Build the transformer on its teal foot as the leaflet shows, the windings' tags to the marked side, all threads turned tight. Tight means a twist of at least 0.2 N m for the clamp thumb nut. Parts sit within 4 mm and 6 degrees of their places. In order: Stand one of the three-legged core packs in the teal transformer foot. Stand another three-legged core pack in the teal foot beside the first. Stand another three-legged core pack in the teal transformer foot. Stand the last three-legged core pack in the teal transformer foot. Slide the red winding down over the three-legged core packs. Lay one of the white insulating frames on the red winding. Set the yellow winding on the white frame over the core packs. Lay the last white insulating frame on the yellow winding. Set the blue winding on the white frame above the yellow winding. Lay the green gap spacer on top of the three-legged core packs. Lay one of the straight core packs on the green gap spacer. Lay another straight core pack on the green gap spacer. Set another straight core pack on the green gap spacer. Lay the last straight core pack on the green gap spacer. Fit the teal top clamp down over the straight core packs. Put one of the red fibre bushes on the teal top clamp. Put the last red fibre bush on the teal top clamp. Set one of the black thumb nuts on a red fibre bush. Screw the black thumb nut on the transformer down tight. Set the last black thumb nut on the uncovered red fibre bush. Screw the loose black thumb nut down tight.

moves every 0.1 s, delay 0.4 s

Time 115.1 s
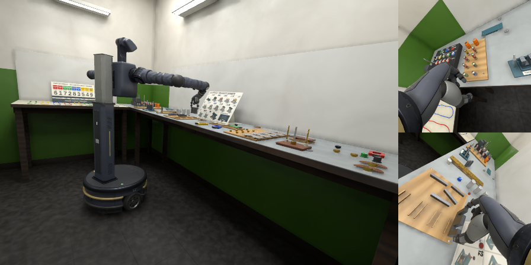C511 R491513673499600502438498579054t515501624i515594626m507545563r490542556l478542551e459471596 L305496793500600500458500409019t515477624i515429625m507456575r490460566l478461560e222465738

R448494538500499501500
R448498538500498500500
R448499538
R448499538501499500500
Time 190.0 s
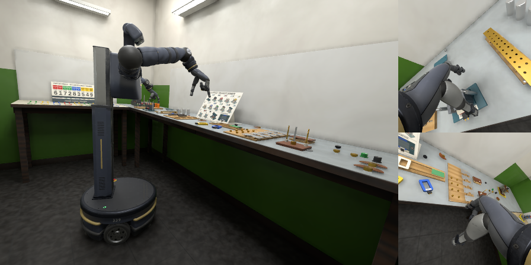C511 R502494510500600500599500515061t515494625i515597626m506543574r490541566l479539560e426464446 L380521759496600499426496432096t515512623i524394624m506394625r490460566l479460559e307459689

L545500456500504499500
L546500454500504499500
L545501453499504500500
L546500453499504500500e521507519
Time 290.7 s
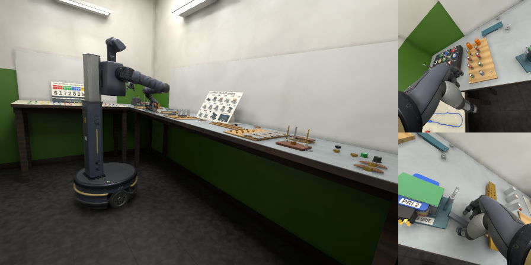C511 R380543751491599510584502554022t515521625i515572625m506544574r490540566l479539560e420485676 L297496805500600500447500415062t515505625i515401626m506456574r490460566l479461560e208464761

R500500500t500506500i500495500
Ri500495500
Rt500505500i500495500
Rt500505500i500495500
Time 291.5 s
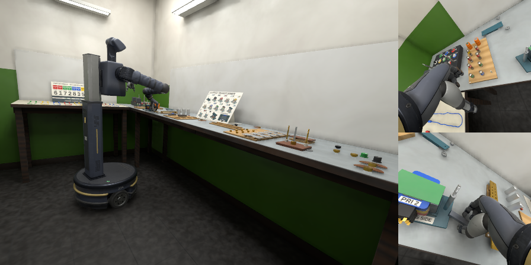C511 R380543751491599509584502554009t515530625i516565626m506544574r490540566l479539560e420486676 L297496805500600500447500415062t515505625i515401626m506456574r490460566l479461560e208464761

Rt500501500i500497500
Rt500507497i501493497m500500499r500500499l500500499
Rt501514495i502486495m500500497r500500497l500500497
Rt502518493i503483493
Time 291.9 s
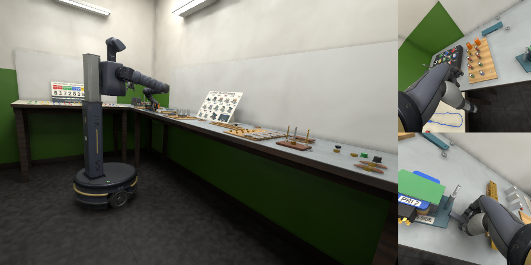C511 R380543751491599509584502554003t515534625i516560626m506544574r490540566l479539560e420486676 L297496805500600500447500415062t515505625i515401626m506456574r490460566l479461560e208464761

Rm500500497r500500497l501500497
Rm500500497r500500497l501501497
Rm500500497
Rm500500497r500500497l500500498
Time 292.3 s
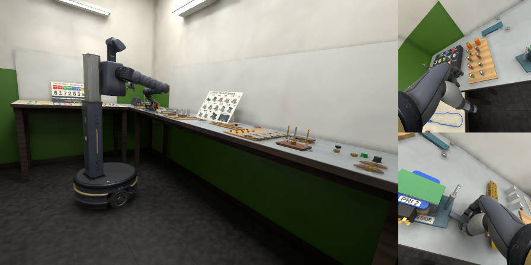C511 R380543751491599509584502554001t515535624i516558625m506544572r490540564l479539557e420486676 L297496805500600500447500415062t515505625i515401626m506456574r490460566l479461560e208464761

R500499500m500500497r500500497l500500498
R500496500
R500493500m500500497r500501497l500501498
R501493499500503499500
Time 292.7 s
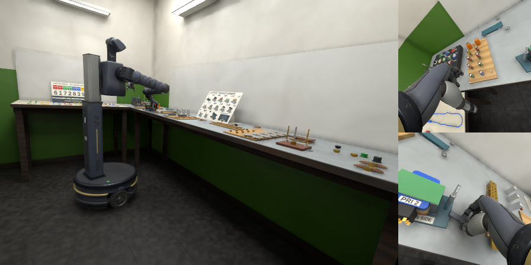C511 R380543751491599509584502554001t515535624i516558625m506544568r490540560l479540554e420486676 L297496805500600500447500415062t515505625i515401626m506456574r490460566l479461560e208464761

R502494499500506499500e498495505
R504496498499512498500m500501498r499501499l500501499
R506499498498517497500
R507500497497519497500
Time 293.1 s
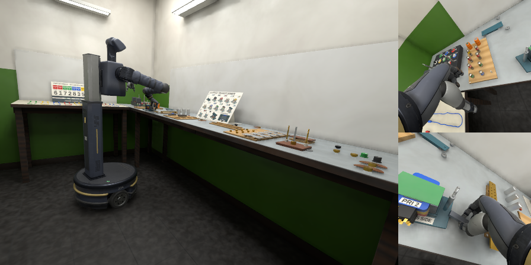C511 R380541751492599509585502552001t515535624i516558625m507544565r490541557l479541552e420485676 L297496805500600500447500415062t515505625i515401626m506456574r490460566l479461560e208464761

R508500497496520497500m500500499r500502499
R508500497496521497500e488500514
R507501496496521497500e489490516
R507500497497519498500e491485515
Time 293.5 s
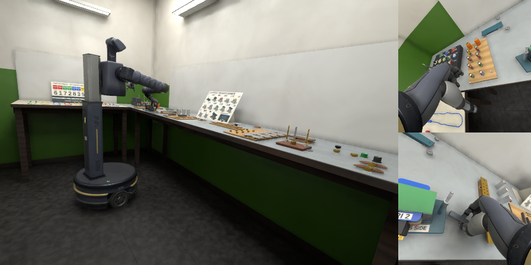C511 R382541750497600508595500532002t515535624i516558625m507545563r490542556l478542551e416485681 L297496805500600500447500415062t515505625i515401626m506456574r490460566l479461560e208464761

R506500498497515498500e492487512
R504503499498509499500e495492507
R502505500499504500500e497495504
R501504499e499497502
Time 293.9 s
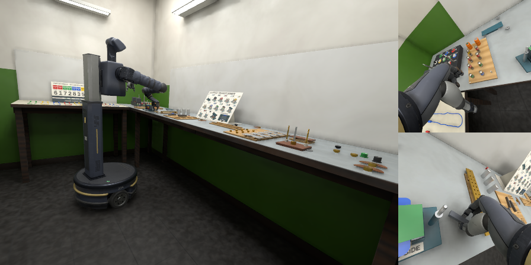C511 R386541748503600502600497500002t515535624i516558625m507545563r490543556l478542551e412483687 L297496805500600500447500415062t515505625i515401626m506456574r490460566l479461560e208464761

R500501500
hold
hold
hold
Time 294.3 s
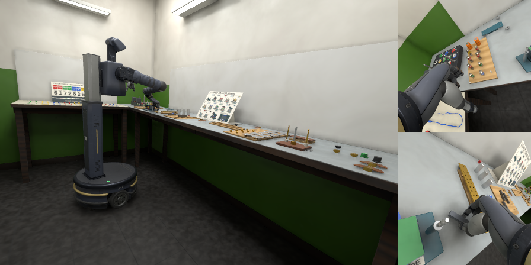C511 R387543748503600500600497494002t515535624i516558625m507545563r490543556l478542551e410480689 L297496805500600500447500415062t515505625i515401626m506456574r490460566l479461560e208464761

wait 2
R500501499
R500503499
R500504500
R500504500t502513496i502487495
Rt501504499i501496499
Rt500499500i500501500
